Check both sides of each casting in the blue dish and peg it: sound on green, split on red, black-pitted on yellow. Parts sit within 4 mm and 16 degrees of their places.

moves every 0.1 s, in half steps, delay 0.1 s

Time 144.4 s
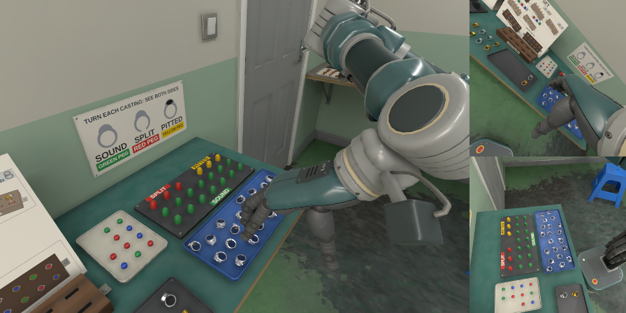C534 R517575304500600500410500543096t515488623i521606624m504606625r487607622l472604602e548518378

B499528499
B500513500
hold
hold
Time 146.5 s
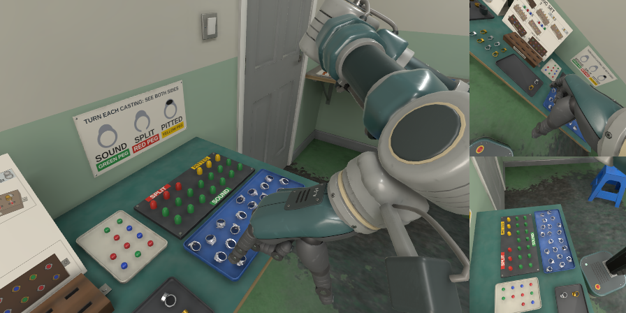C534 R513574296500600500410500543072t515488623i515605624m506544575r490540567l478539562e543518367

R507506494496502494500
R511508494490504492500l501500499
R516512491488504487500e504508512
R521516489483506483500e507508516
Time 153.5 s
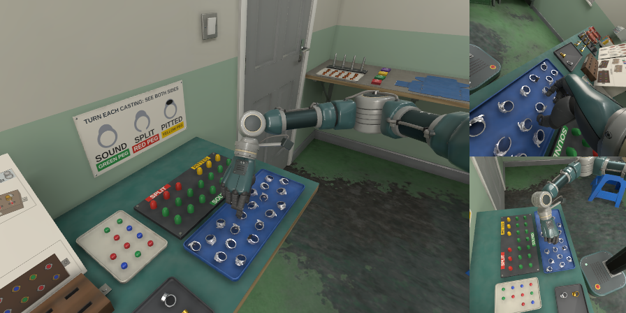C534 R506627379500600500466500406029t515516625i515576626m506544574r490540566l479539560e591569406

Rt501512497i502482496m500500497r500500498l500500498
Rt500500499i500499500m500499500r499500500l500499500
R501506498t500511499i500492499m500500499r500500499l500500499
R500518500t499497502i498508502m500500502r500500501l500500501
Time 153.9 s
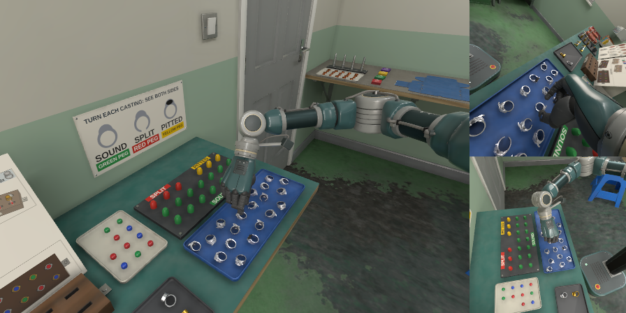C534 R506627379500600500466500406014t516525623i517564624m506543573r490540565l479539559e591569406

R499526502r500500501
R499528502
R501526498
R501520496i500501500
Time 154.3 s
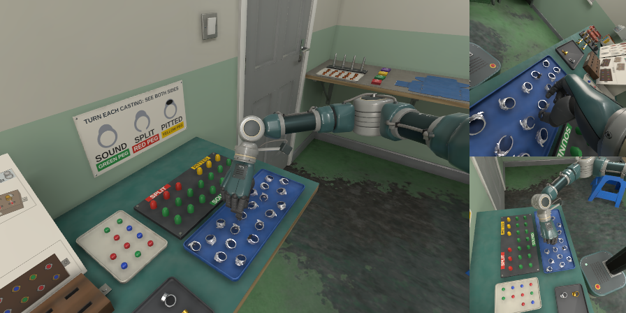C534 R506632380500600500466500406020t515522625i515571625m506543574r490540566l479539560e591571405

R501510496
hold
Rt500499499
hold
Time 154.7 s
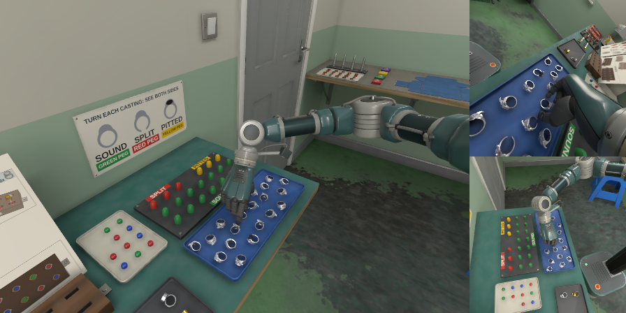C534 R506634379500600500466500406021t515521624i515572625m506543575r490540566l479539560e591572405

hold
R503500499i500501500
R504498500
Ri500501500
hold
R501498496
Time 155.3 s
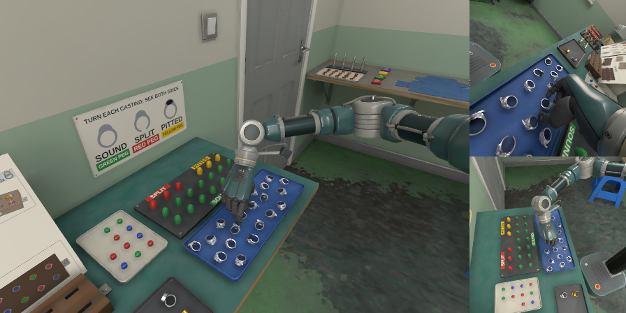C534 R506634380500600500466500406022t515521624i515573625m506543575r490540566l479539560e591572405

hold
Rt500502500i500498500
Rt500504500i500496500
Ri500495500
Rt500503500i500495500
Rt500503500i500495500
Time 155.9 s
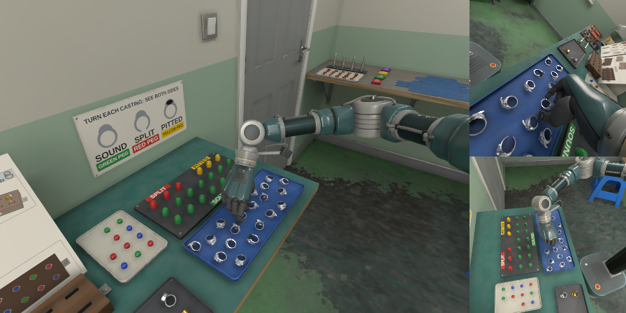C534 R506634380500600500466500406017t515524624i515569625m506543574r490540566l479539560e591572405

Ri500495500
Rt500503500i500495500
Rt500503500i500495500
Rt500500501i500499500
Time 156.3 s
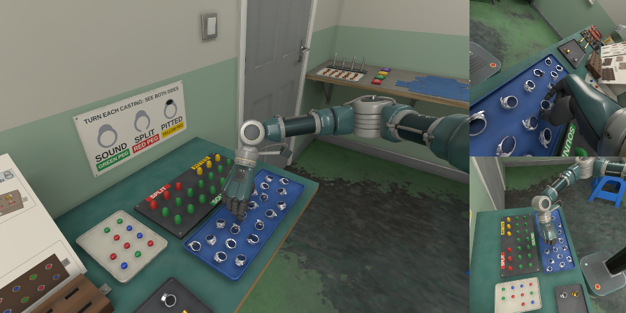C534 R506634380500600500466500406012t515527624i515564626m506543574r490540566l479539560e591572405

Rt500501500i500497499m500500499r500500499l500500499
Rm500500498l500500498
Rt500504499i500496499r500500498
Rm500500498
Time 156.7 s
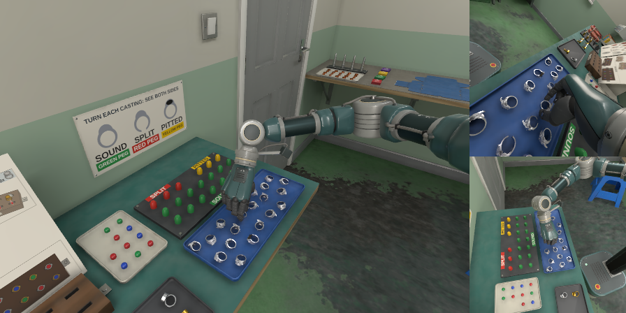C534 R506634380500600500466500406012t515526625i515563625m506544573r490540565l478539559e591572405

hold
hold
R501488498l501500499
R501476496498500499500
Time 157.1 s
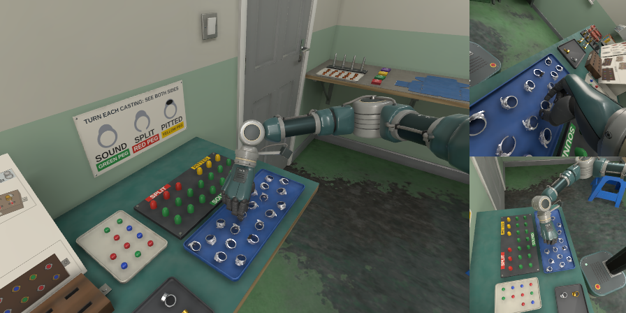C534 R506634380500600500466500406011t515527624i515562625m506544572r490540564l478539558e591572405

R506460491493506491500
R511450487487514480500
R514446482480524469500e490480503
R516450476474530462500
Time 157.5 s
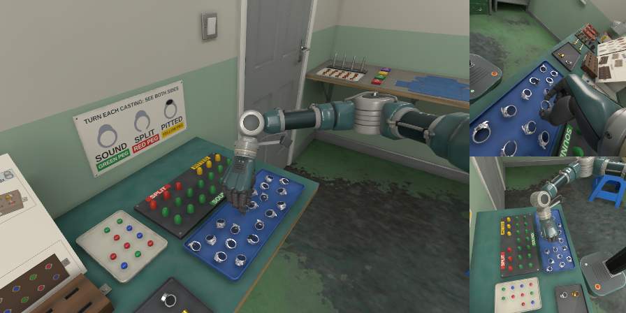C534 R508625378509599493460497409011t515527624i515562625m506544572r490540564l479539557e591570406

R513452473472534457500
R508456473469534453500
R499456474467536453500
R495454474467536453500
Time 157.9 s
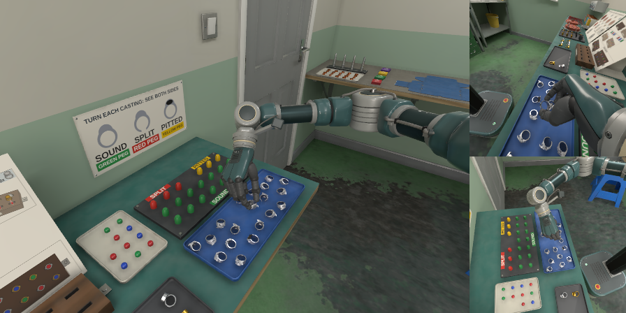C534 R511615372535588466437495422011t515527624i515562625m506544572r490540564l479539557e589568406

R490450477469536453500
R482450480469534453500e483496495
R474448485467536453500e481496495
R468446489467536453500
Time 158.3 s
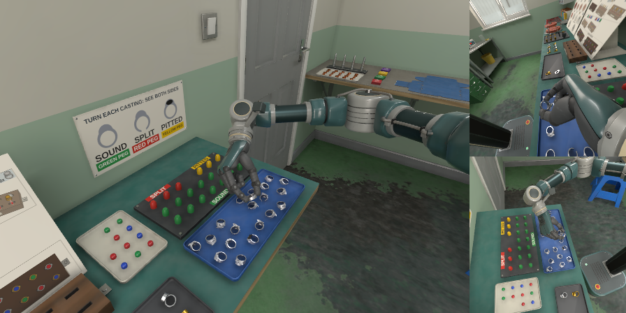C534 R508604366548561437419504442011t515527624i515562625m506544572r490540564l479539557e585568405

R464448494469536453500e484516492
R458450497469534453500e484532487
R452452503469536453500e482538485
R448454507469536453500e479538483
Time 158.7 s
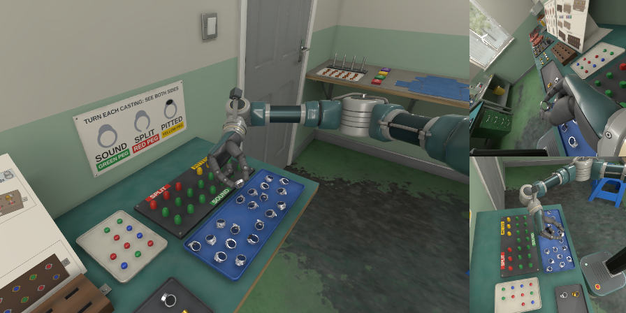C534 R500591365544527414410522461011t515527624i515562625m506544572r490540564l479539557e582570403

R445458513468534455500e479534481
R447464516471532459500e479528483
R454472514477528465500e481518488
R465480512482520474500e489510489
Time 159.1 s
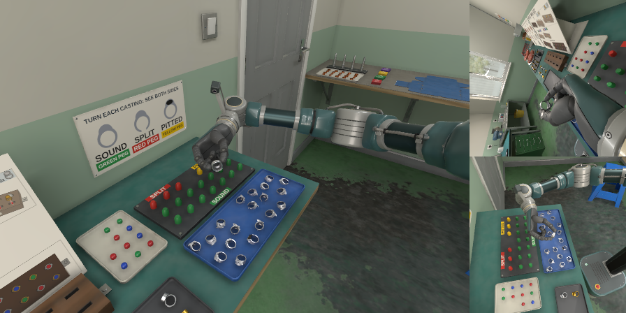C534 R487582368525496403413543476011t515527624i515562625m506544572r490540564l479539557e578577400

R483488506489512485500
hold
hold
hold
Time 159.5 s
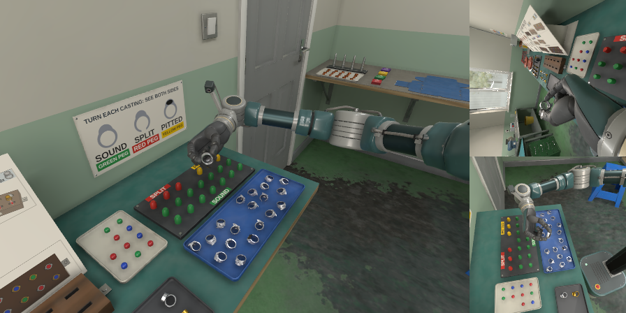C534 R484580370517487402416550479011t515527624i515562625m506544572r490540564l479539557e577578399

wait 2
R489520485513504499500
R473542475529508498500
R459564467544512498500
R452578468553516497500
